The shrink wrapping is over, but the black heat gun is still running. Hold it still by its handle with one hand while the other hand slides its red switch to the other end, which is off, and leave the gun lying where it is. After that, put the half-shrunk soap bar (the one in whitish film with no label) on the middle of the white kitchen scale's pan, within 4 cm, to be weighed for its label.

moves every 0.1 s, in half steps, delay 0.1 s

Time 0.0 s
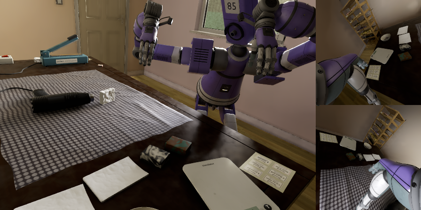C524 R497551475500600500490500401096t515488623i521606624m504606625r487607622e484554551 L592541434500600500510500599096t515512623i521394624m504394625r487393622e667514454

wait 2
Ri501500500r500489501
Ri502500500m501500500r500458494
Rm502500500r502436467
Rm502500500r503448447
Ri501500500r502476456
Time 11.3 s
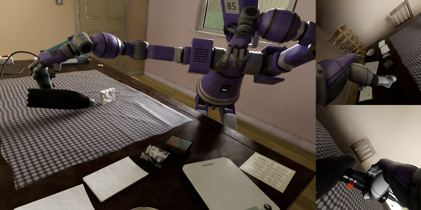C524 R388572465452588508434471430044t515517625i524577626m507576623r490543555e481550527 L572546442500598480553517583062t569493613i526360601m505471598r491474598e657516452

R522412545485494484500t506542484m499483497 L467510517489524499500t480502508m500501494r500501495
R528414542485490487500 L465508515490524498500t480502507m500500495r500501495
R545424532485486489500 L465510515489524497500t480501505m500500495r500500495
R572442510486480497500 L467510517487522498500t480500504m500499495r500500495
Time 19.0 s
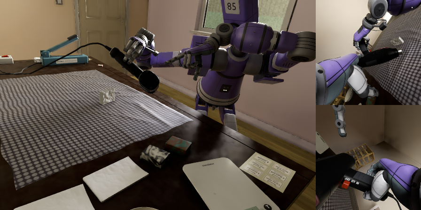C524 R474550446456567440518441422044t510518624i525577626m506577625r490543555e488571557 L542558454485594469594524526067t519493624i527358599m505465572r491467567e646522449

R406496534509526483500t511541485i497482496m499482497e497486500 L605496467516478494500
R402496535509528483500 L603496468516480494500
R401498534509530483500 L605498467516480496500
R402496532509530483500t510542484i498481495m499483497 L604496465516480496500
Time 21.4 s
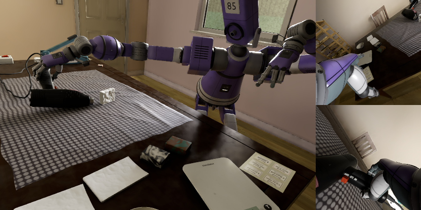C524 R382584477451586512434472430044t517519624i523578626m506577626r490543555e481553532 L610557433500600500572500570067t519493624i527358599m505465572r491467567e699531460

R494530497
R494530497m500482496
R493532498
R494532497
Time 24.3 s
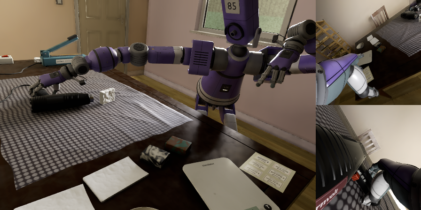C524 R378604475450586511434471431066t513506624i524587626m507586626r490540565e481556521 L610557433500600500572500570067t519493624i527358599m505465572r491467567e699531460

hold
Rt504495500
hold
Rt504496500
Rt505496500
Re499490496
hold
Rt505496499
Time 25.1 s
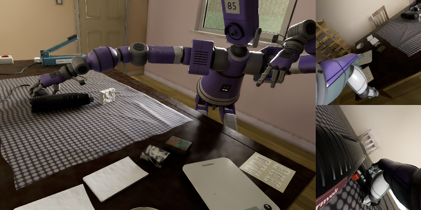C524 R378604475450586511434471430065t514506624i524586625m506586626r490540566e481554520 L610557433500600500572500570067t519493624i527358599m505465572r491467567e699530460

Rt505498499e499490493
R499506501t505498500
Re500490492
Rt505499501
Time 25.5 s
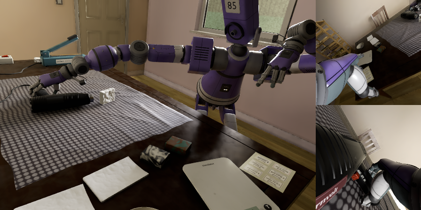C524 R378604475450586511434471430066t514505624i524586625m506586626r490540566e482552519 L610557433500600500572500570067t519493624i527358599m505465572r491467567e699530460

Rt506499500e500492492
Rt505500500
hold
hold
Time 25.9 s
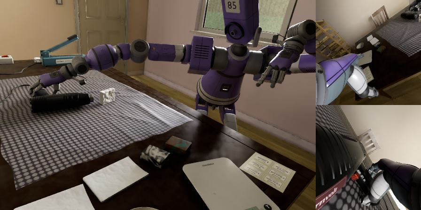C524 R378604475450586512434471430065t515505624i524586625m506586626r490540566e482551517 L610557433500600500572500570067t519493624i527358599m505465572r491467567e699530460

R500488500t505501501
R503468503
R504450504500496500500t500502500e500462524 Le499500501
R508442506500492500500t497501500e500460527
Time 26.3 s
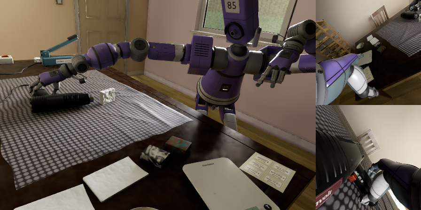C524 R378599475450586511434471430065t519506625i524586625m506586626r490540566e482546520 L610557433500600500572500570067t519493624i527358599m505465572r491467567e699530460

R511440506501490499500t496501500e503456527
R517442506503484497500e503462536
R522446507504478499500e504466543
R528456504504474499500e506472546
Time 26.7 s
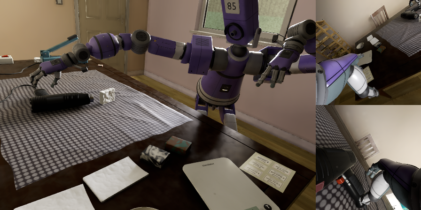C524 R381587476450586507442473424063t516507625i524586625m506586626r490540566e482538528 L610557433500600500572500570067t519493624i527358599m505465572r491467567e699530460

R535458506506468497500e506480551
R543466509507466496500
R548474511504464496500
R550482511504462496500
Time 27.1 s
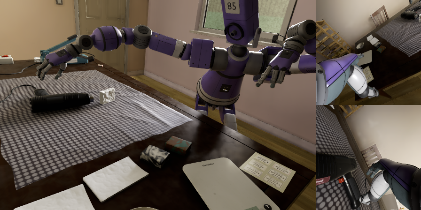C524 R389579477450587500461477411063t515507625i524586625m506586626r490540566e484535540 L610557433500600500572500570067t519493624i527358599m505465572r491467567e699530460

R553492511507462496500
R553498511507464496500
R555502512504464496500
R555504512504464496500
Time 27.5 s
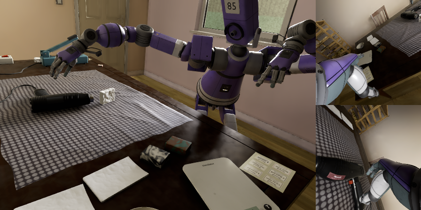C524 R401578480454588490487482403063t515507625i524586625m506586626r490540566e486535549 L610557433500600500572500570067t519493624i527358599m505465572r491467567e699530460

R553504514507464496500
R555504512507462496500
R555504512507462496500
R555504512507464496500
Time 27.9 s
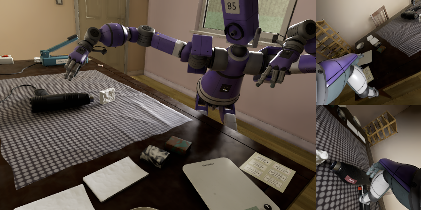C524 R413579482459589482513486402063t515507625i524586625m506586626r490540566e487536555 L610557433500600500572500570067t519493624i527358599m505465572r491467567e699530460

R553504511507464496500
R553504511506464495500
R553504511506464495500e499520511
R553504511507464496500e498524510
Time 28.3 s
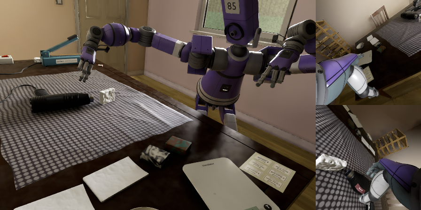C524 R425580484467591476539490408063t515507625i524586625m506586626r490540566e488538559 L610557433500600500572500570067t519493624i527358599m505465572r491467567e699530460

R555504510507462496500e500514506
R553504511507462496500e503500503
R553504511507464496500
R553506511507464496500
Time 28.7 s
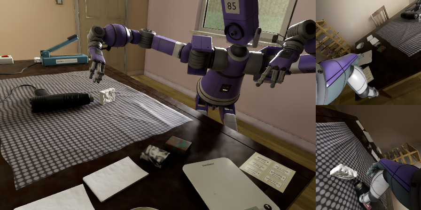C524 R437581487476593473562493422063t515507625i524586625m506586626r490540566e488539560 L610557433500600500572500570067t519493624i527358599m505465572r491467567e699530460

R549504509506466497500
R543504509504470496500
R532504506503478497500
R521504502503486497500
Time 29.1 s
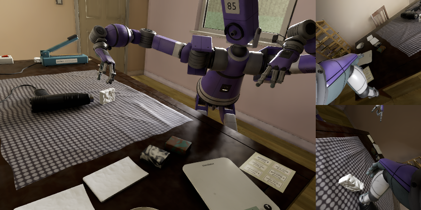C524 R447582489485595472579494439063t515507625i524586625m506586626r490540566e488540561 L610557433500600500572500570067t519493624i527358599m505465572r491467567e699530460

R510502502
hold
R500500500500500500500
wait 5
R499516499500498500500t500503500i500495500m500495500
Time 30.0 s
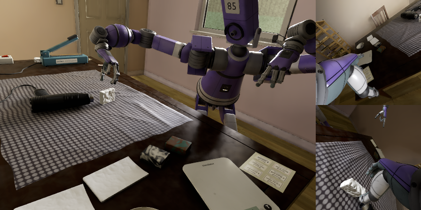C524 R449582489486595472581494442063t515507625i524586625m506586626r490540566e488540561 L610557433500600500572500570067t519493624i527358599m505465572r491467567e699530460

R499532499500496500500t500509500i500489500m500490500
R499544499500494500500t500511500i500489500m500489500
R500550500t499510500i500495500m500495500
R500550500500498500500t499503500i500497500m500496500
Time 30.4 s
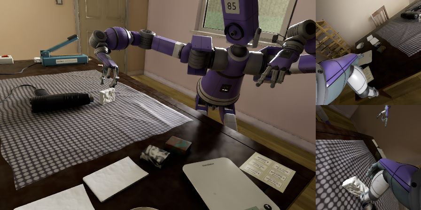C524 R449589489487595471583494445045t515516625i524575625m506576626r490540566e488542560 L610557433500600500572500570067t519493624i527358599m505465572r491467567e699530460

R500544500t500499500i499500500m500499500
R500536500t500504499i499496500m500495499r500500499
R500530500t500502500i500499500m500499500r500499500
R500516500t500507499i500497500m500497499r500500499
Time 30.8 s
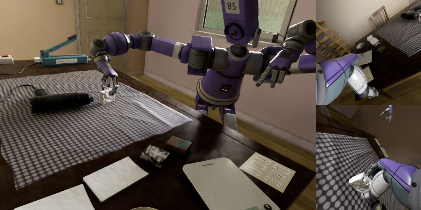C524 R449598489487595471583494445039t515519624i523573625m506573625r490540566e487544559 L610557433500600500572500570067t519493624i527358599m505465572r491467567e699530460

Rt500499500i501501500m500502500r500500501
Rt500499500i500501500
hold
Rt500502500i500497500m500497500
Rt500505500i500495500m500495500
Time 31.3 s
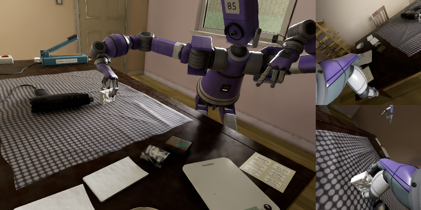C524 R449600489487595471583494445038t515520624i524573625m506574625r490540567e487544559 L610557433500600500572500570067t519493624i527358599m505465572r491467567e699530460

hold
Rt500504500i500495500m500495500
Rt500504500i500495500m500496500
Rt500504500i500495500m500495500
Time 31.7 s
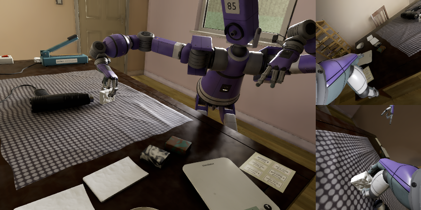C524 R449600489487595471583494445027t515525624i524567625m506568625r490540567e487544559 L610557433500600500572500570067t519493624i527358599m505465572r491467567e699530460

Rt500504500i500495500m500495500
Rt500504500i500497500m500495500
Rt500503499i500499499m500499499r500500499
Rt501509497i499497498m500498498r500500497
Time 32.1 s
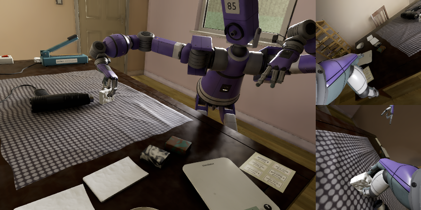C524 R449599489487595471583494445021t515527625i524564626m506564626r490540566e487544559 L610557433500600500572500570067t519493624i527358599m505465572r491467567e699530460

Rt501514496i499494498m500495497
Rt501514496r500500497
R500500500m500494498r500500497
Ri499493498r500500497
